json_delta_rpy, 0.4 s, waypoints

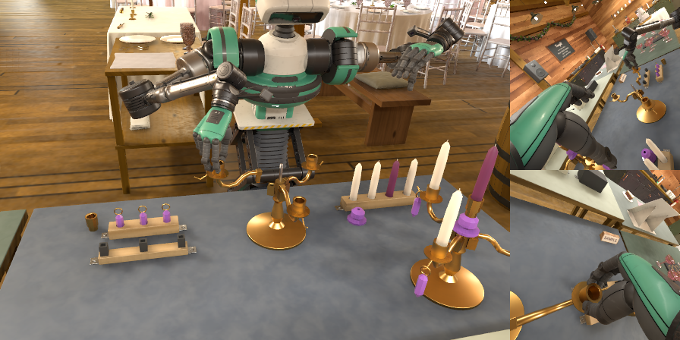R 500 -282 229, 1 0 -100, 81 -59 1, 23, tips 15 24 124, 24 62 126, 6 62 125, -10 43 56, -22 41 51. L 382 263 392, 25 -44 -87, -43 75 -50, 96, tips 15 12 123, 21 -106 124, 4 -106 125, -13 -107 122, -28 -104 102. Base. Camera 1386 -409 716, -85 21 -49, 22 97 4

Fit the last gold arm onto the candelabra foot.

{"right": {"position": {"x": -48.6, "y": 32.0, "z": 22.2}, "rotation": {"roll": -1.0, "pitch": 0.9, "yaw": -26.3}, "grip": 0.08, "thumb": {"thumb_x": 2.1, "thumb_y": 22.5, "thumb_z": -6.1}, "index": {"index_x": -1.8, "index_y": -12.2, "index_z": -4.2}, "middle": {"middle_x": -0.1, "middle_y": -9.3, "middle_z": -3.8}, "ring": {"ring_x": -0.4, "ring_y": -0.4, "ring_z": -0.2}, "little": {"little_x": 0.6, "little_y": -0.4, "little_z": 0.8}}, "left": {"position": {"x": -0.2, "y": -0.1, "z": 0.2}}}
